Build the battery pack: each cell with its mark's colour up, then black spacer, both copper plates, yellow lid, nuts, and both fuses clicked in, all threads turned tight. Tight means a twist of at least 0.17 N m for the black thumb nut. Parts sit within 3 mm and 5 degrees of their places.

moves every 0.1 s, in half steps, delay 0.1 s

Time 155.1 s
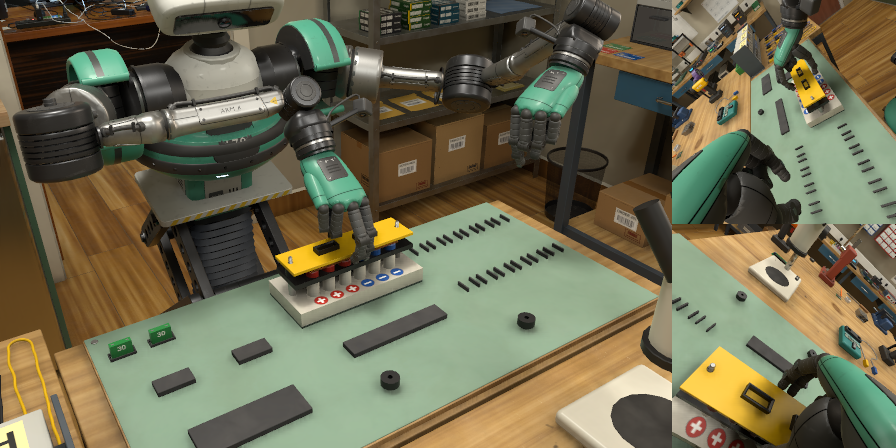C529 R505624462500600500553500415066t515505625i524586625m506586625r490541557l478541552e413576448 L576602487500600500574500567011t515471624i516435626m506457574r490460566l478461560e565597565

Rl501499503
R500492500r500500503l501499506
R500456500r500500502
R499422502t500501500r500500502l500499504e500462509
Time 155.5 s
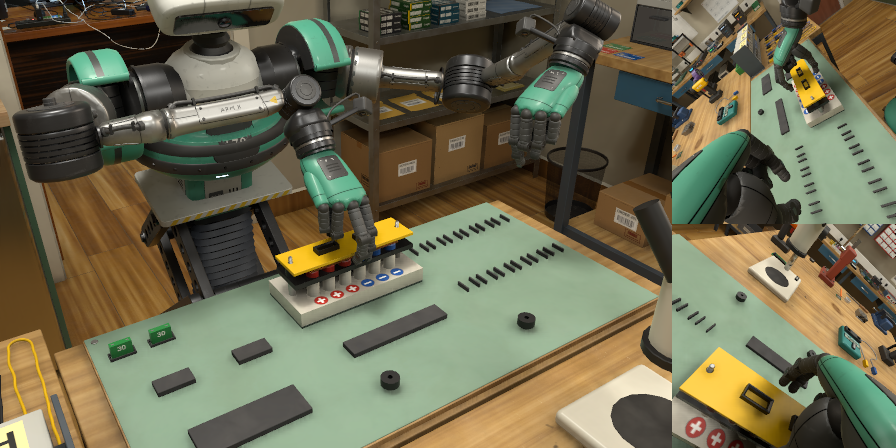C529 R506620462500600500553500415071t515504624i524589625m507589625r490540563l479539558e413575448 L576602487500600500574500567011t515471624i516435626m506457574r490460566l478461560e565597565

R499436502r500500502l500500502
Rr500500502
Rr500500502
hold
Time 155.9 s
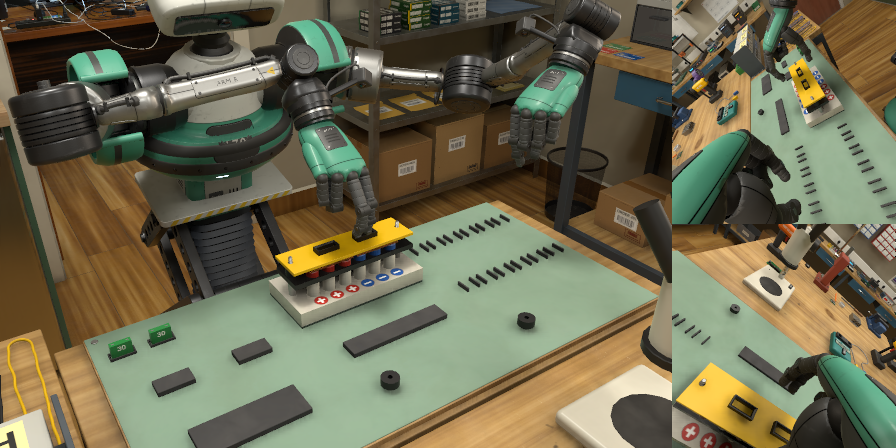C529 R505612462500600500553500415070t515504624i524589625m507589625r490540565l478539560e413571449 L576602487500600500574500567011t515471624i516435626m506457574r490460566l478461560e565597565

hold
Rt500498500i499503500m499495499
Rt500493500i496508500m498478491
Rt501488500i494513500m499459469
Rt500486499i493513499m501462455
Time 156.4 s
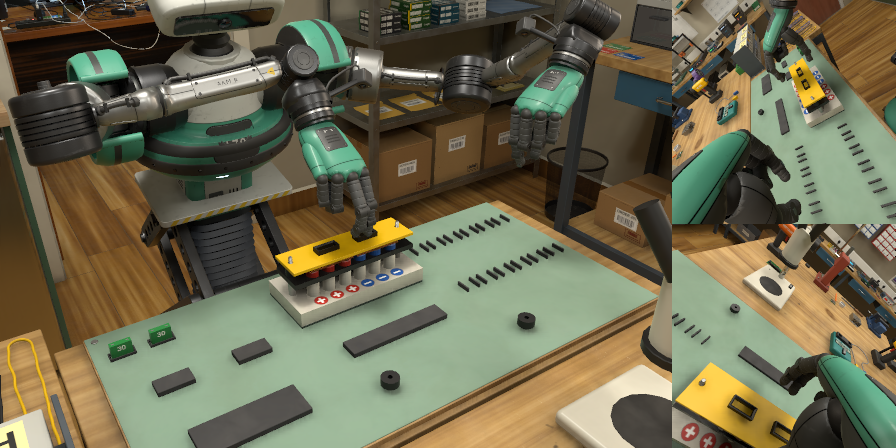C529 R505612462500600500553500415070t515500625i521595625m505574620r490540566l478539560e413571449 L576602487500600500574500567011t515471624i516435626m506457574r490460566l478461560e565597565

Rm502479461
hold
hold
Rm500500498
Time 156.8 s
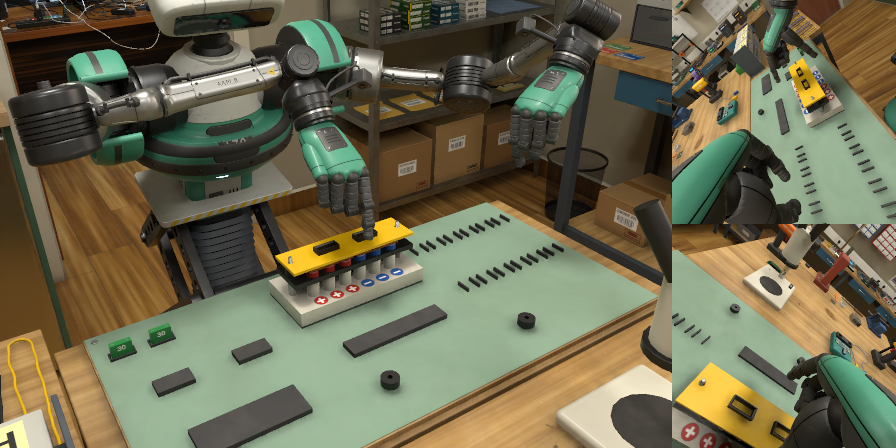C529 R505612462500600500553500415071t515489623i515605624m506543575r490540566l478539560e413571449 L576602487500600500574500567011t515471624i516435626m506457574r490460566l478461560e565597565

hold
hold
R504506482t501507501i500491502
R509514464t501512501i500485502
R510518453t500515501i499483501
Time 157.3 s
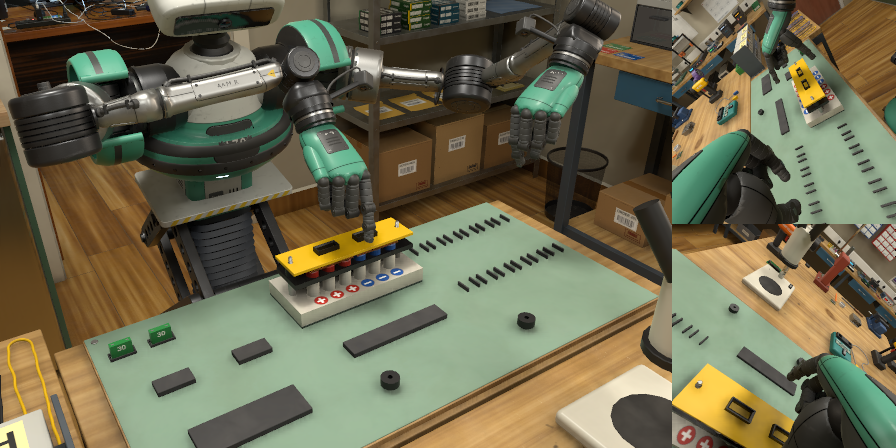C529 R506614458500600500553500415060t515495624i515597625m506543574r490540566l478539560e413572449 L576602487500600500574500567011t515471624i516435626m506457574r490460566l478461560e565597565

R509518455t500513500i500487500
R509516455t500513500i500488500
R511514456t500514500i500487500
R511516456t500513500i500488500
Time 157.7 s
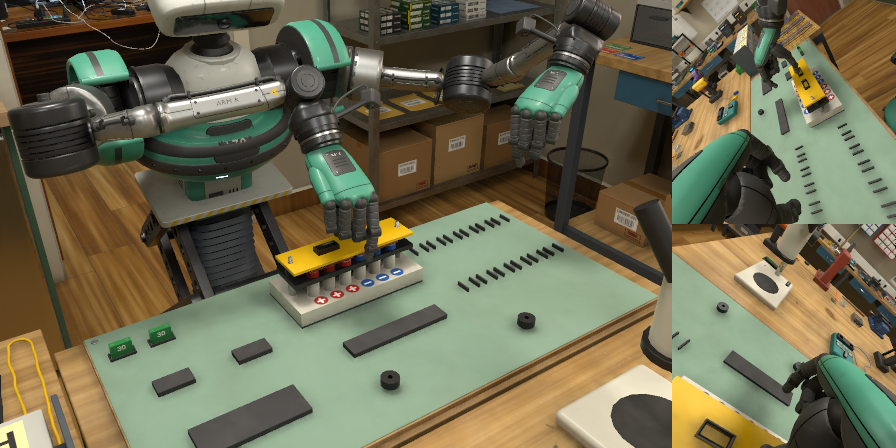C529 R509617449500600500553500415035t515512624i515579625m506543574r490540566l478539560e412575448 L576602487500600500574500567011t515471624i516435626m506457574r490460566l478461560e565597565

R511516456t500510500i500495500
R510514453t500498500e496506498
R510512453t500503499i501493499m500500499r500500499l500500499e498504499
R511512456t500501500i500498500m499500500r500500501l501500500e504506500
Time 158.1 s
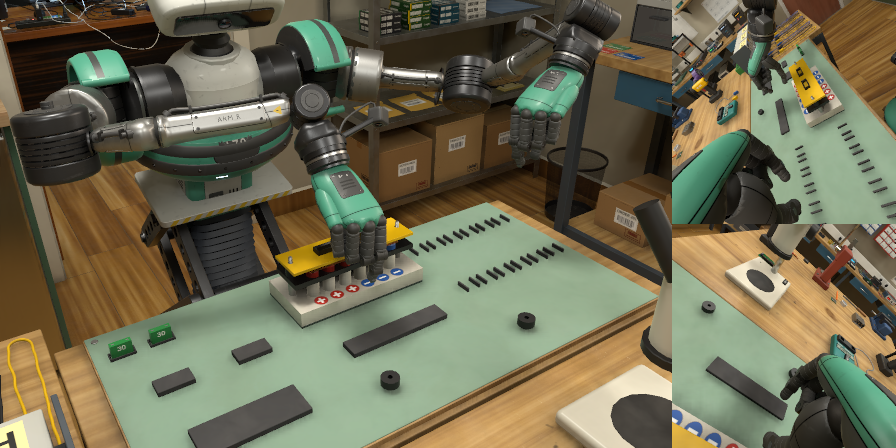C529 R511620439500600500553500415025t515518624i515573625m506543574r490540566l478539560e412577448 L576602487500600500574500567011t515471624i516435626m506457574r490460566l478461560e565597565

R511514456t500504500i500499500r500500501
R511512456t500507499i500494499m500500499r500500499l500500499
R512512454t500501500i499500500m500500501r500500499l500499500
R512512454t500505499i500495499m501500500l500500499
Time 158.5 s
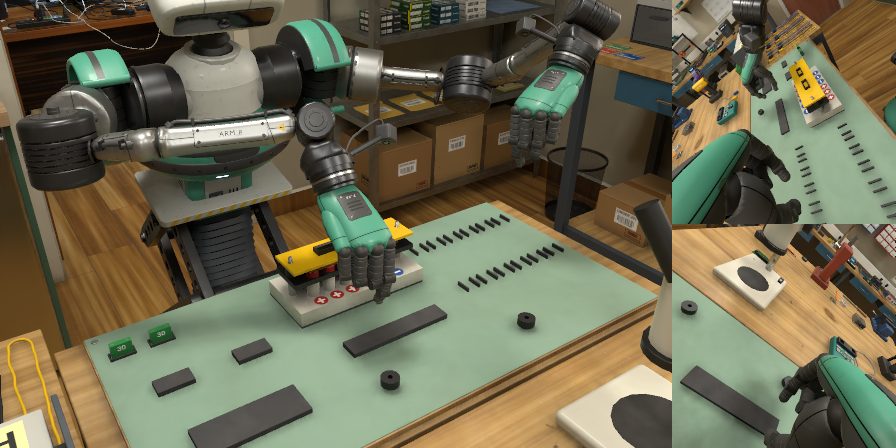C529 R513623429500600500553500415016t515524624i515568625m506543573r490540565l479539559e414579448 L576602487500600500574500567011t515471624i516435626m506457574r490460566l478461560e565597565

R511512456t500498501i500504501m500500501r500500501l500500501
R509512455
R509516455
R510518458
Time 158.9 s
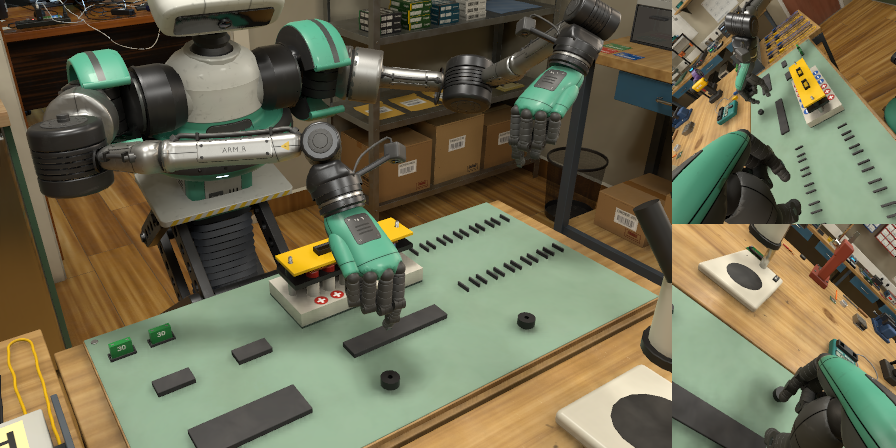C529 R516626420500600500553500415020t515522625i516571626m506543574r490540566l478539560e417582448 L576602487500600500574500567011t515471624i516435626m506457574r490460566l478461560e565597565

R511520461e512508504
R510522462499500497500e510508503
R509522464
R506526465
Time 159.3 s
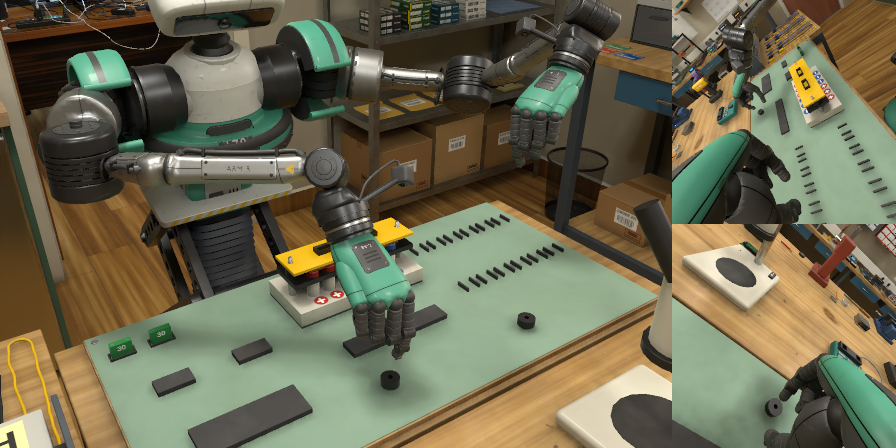C529 R518631411501600500553500415020t515522625i516572626m506543574r490540566l478539560e420584449 L576602487500600500574500567011t515471624i516435626m506457574r490460566l478461560e565597565

R507524468
R504516479500500500500
hold
hold
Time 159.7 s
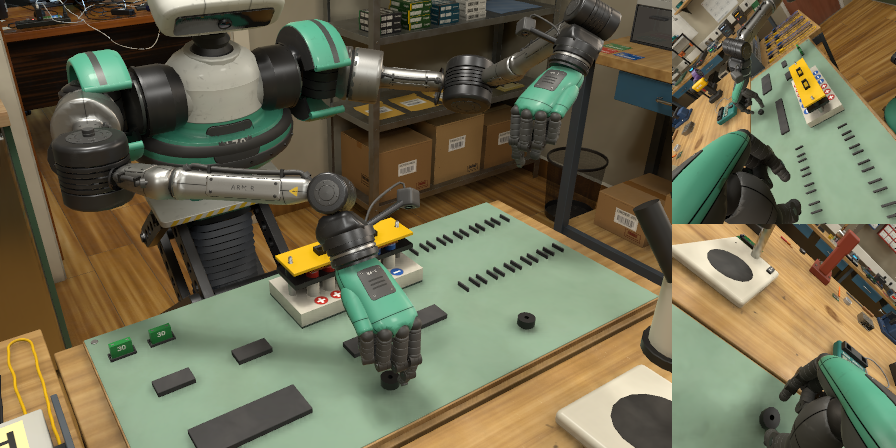C529 R519635407501600500554500416020t515522625i516572626m506543574r490540566l478539560e422587449 L576602487500600500574500567011t515471624i516435626m506457574r490460566l478461560e565597565

R499498502
hold
hold
R500516500
R499530497500502500500
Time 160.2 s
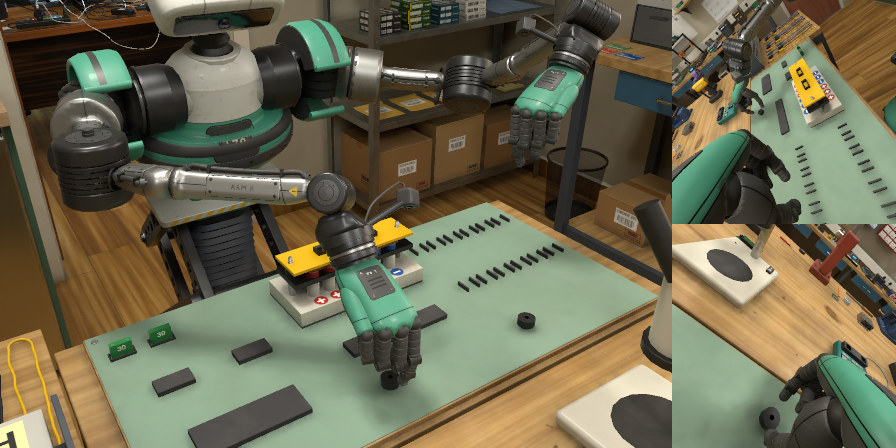C529 R519635407501600500553499415020t515522625i516572626m506543574r490540566l478539560e422587449 L576602487500600500574500567011t515471624i516435626m506457574r490460566l478461560e565597565

R499530497
R500520500
hold
R499502502
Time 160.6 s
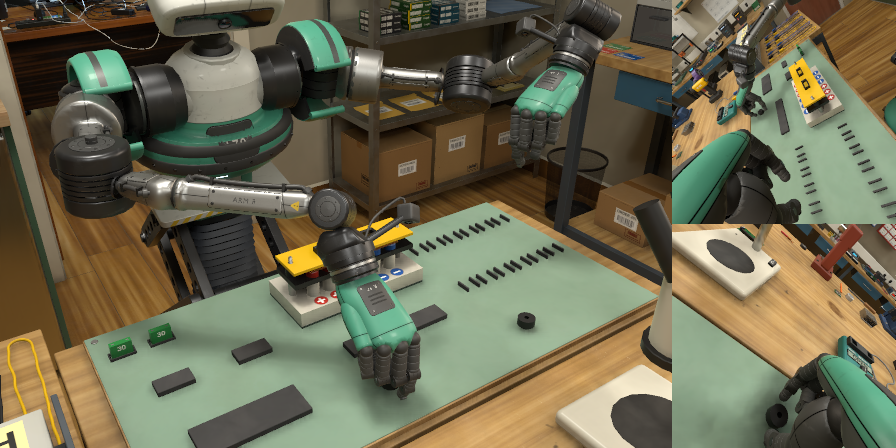C529 R519640406501600500553499415020t515522625i515571626m506543574r490540566l478539560e422589449 L576602487500600500574500567011t515471624i516435626m506457574r490460566l478461560e565597565

hold
hold
Rt500507500i500494500
hold
Rt500506500i500493500
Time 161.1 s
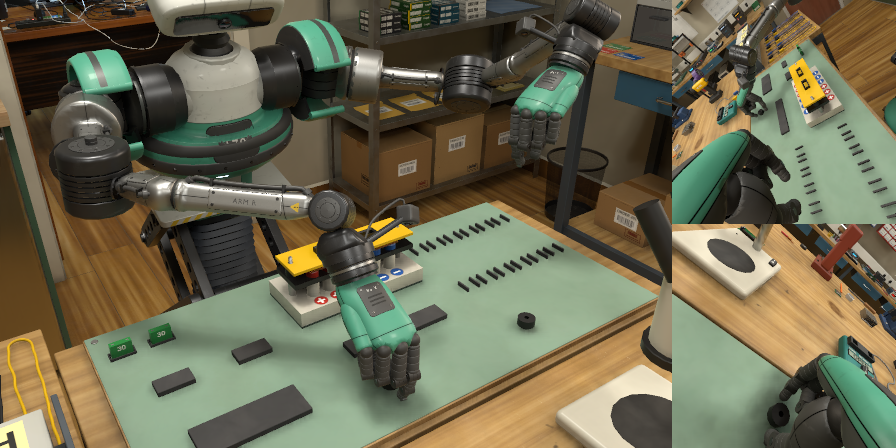C529 R519640407501600500553499415017t515525625i515571626m506543574r490540566l478539560e422589449 L576602487500600500574500567011t515471624i516435626m506457574r490460566l478461560e565597565

Rt500505499i500492499
Rt499505500i500491499
Rt500504500i501492499
Rt500501500i500495499
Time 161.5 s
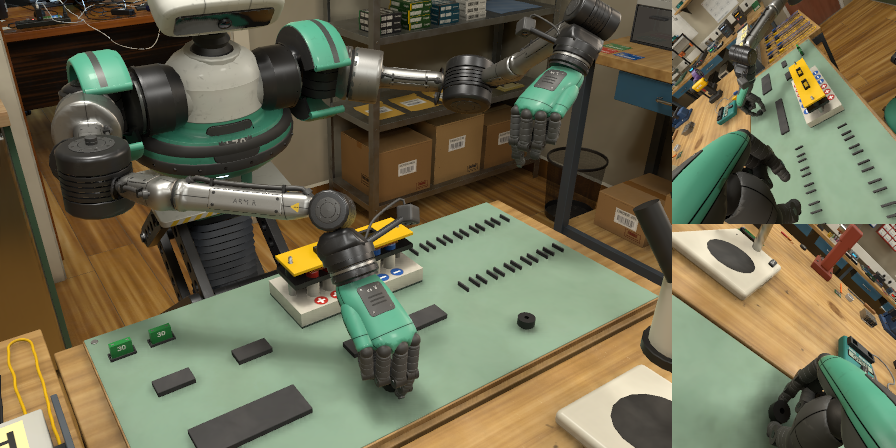C529 R519640407501600500553499415009t515531625i515567626m506543574r490540566l478539560e422589449 L576602487500600500574500567011t515471624i516435626m506457574r490460566l478461560e565597565

Rt501505498i501490497m500500498r500500498l501500498
Rt502511496i502486496m500500497r500500497l501500497
Rt502513496i502486496m500500497
R499488502500496500500t501513496m500500497r500500497l501500497
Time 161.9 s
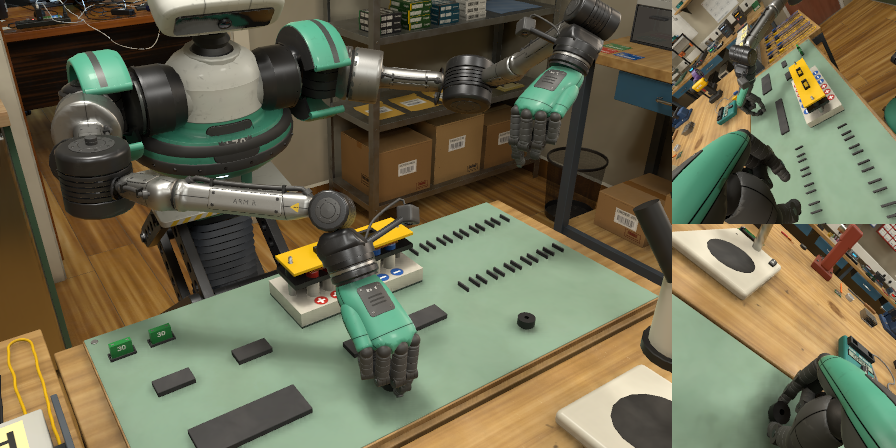C529 R519640407501600500553499415008t515531624i515564626m506543572r490540564l479539558e422589449 L576602487500600500574500567011t515471624i516435626m506457574r490460566l478461560e565597565

R496464504500490500500i502486496m500500497r500500497
R489440513500476500500m500500497l501500498e472472493
R482428522500458500500m500500497r500500497l500500498
R477424529500446500500
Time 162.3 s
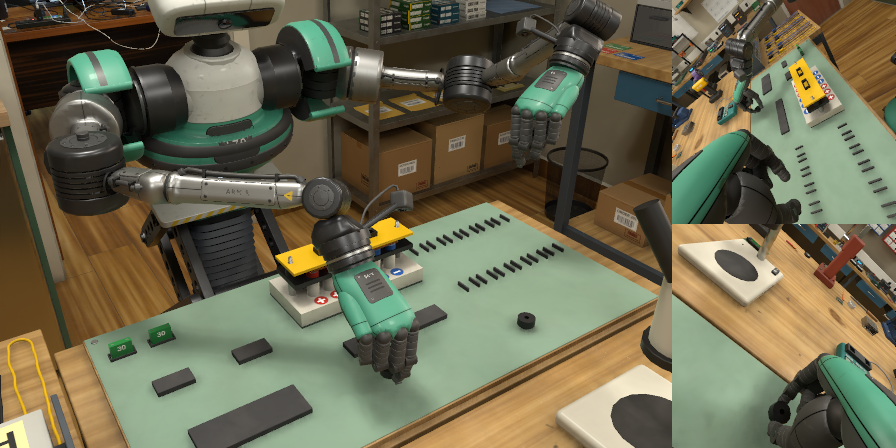C529 R518632408501600500563499422008t515531624i515564625m506543568r490540561l480539555e417585448 L576602487500600500574500567011t515471624i516435626m506457574r490460566l478461560e565597565

R476424530500442500500m500500497r500501497l500500498
R479430530500442500500
R479438528502442501500m500500497r500501498l500501498
R478450527502442501500
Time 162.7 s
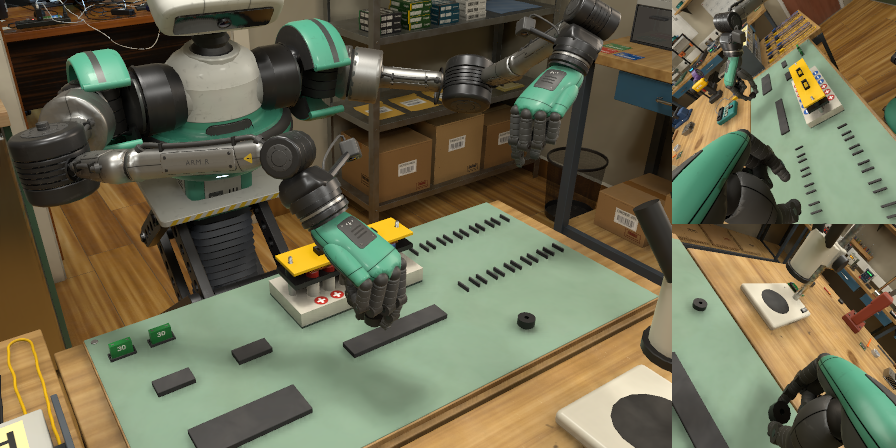C529 R513617415501600499589499454008t515531624i515564625m506543565r490541558l479539553e409583446 L576602487500600500574500567011t515471624i516435626m506457574r490460566l478461560e565597565

R477460529503442499500e486498497
R477472529503442499500m500501499r499501499l500501499
R479482528500442500500
R480492526500444500500
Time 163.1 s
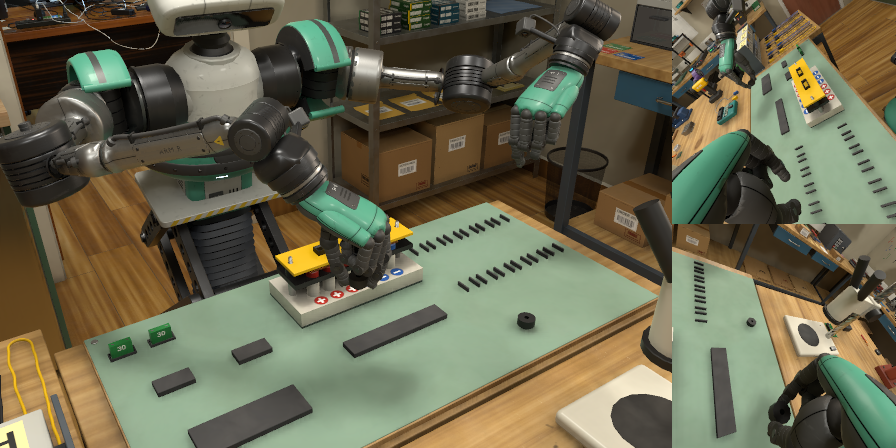C529 R508609421501600500600499495008t515531624i515564625m506544563r490541557l478541551e407584446 L576602487500600500574500567011t515471624i516435626m506457574r490460566l478461560e565597565

R480496526500444500500t502513496i502487496m500501500r500502499l500501500
R480498526502442501500
R480500526502442501500
R480500526500442500500e521500504
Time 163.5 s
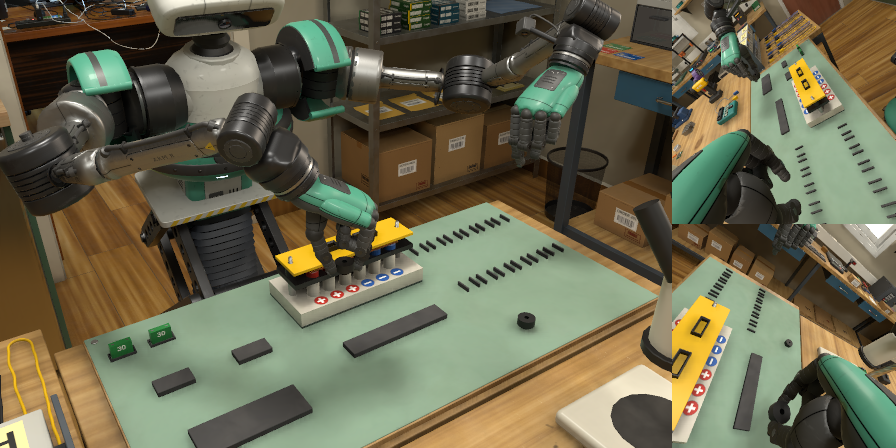C529 R504609426501600500594499535008t515531624i515564625m506545563r490543556l478542551e410586446 L576602487500600500574500567011t515471624i516435626m506457574r490460566l478461560e565597565

R479500528500442500500
R479498525500444500500
R479500525500444500500
R480498526500442500500
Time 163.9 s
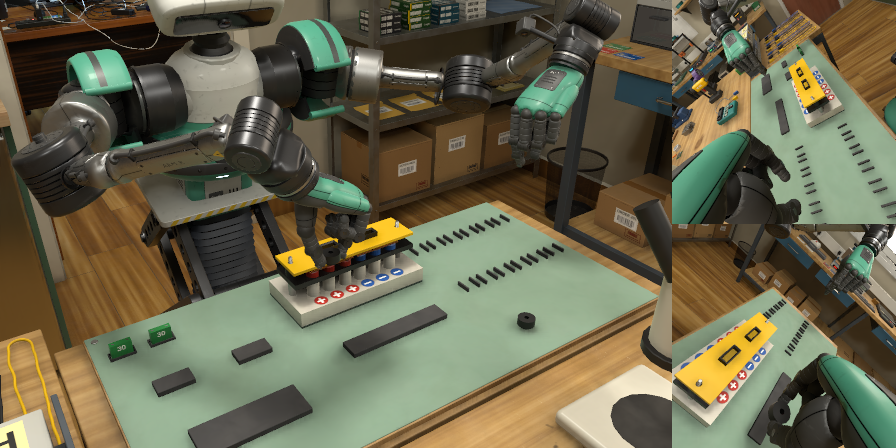C529 R499609431501600500571499570008t516531624i515564625m506545563r490543556l478542551e414586447 L576602487500600500574500567011t515471624i516435626m506457574r490460566l478461560e565597565

R479500528499442502500
R480500526499444502500
R479498525500444500500e528490507
R480498526502442501500e526486511
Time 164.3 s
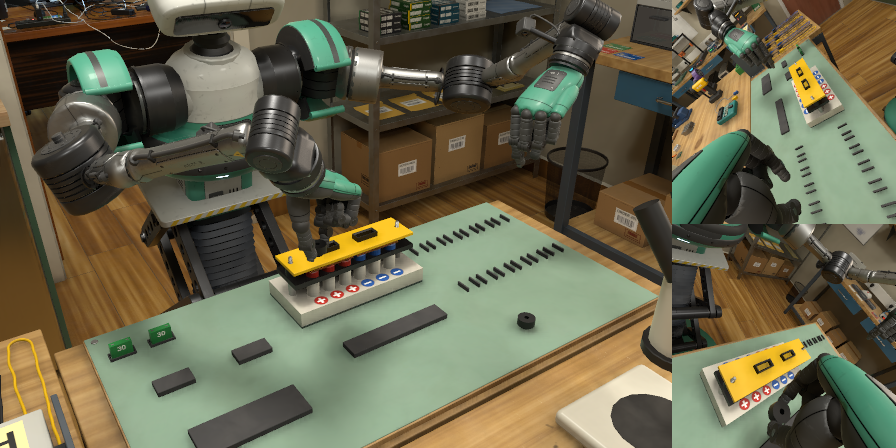C529 R495609437501600499536500593008t516531624i515564625m506545563r490543556l478542551e420586449 L576602487500600500574500567011t515471624i516435626m506457574r490460566l478461560e565597565

R480498526499442502500e521486511
R478504531499444502500e511482505
R470514538499444502500e489476499
R467526539502450501500e475478496
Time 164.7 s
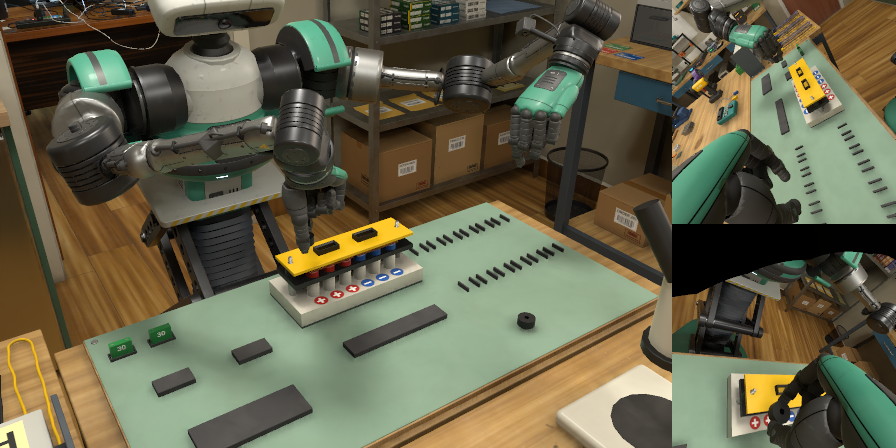C529 R491610443501600499495501600008t516531624i515564625m506545563r490543556l478542551e422582450 L576602487500600500574500567011t515471624i516435626m506457574r490460566l478461560e565597565

R471540535502464501500e474492494
R482538522502478501500e479500496
R491522509
R498504504500498500500
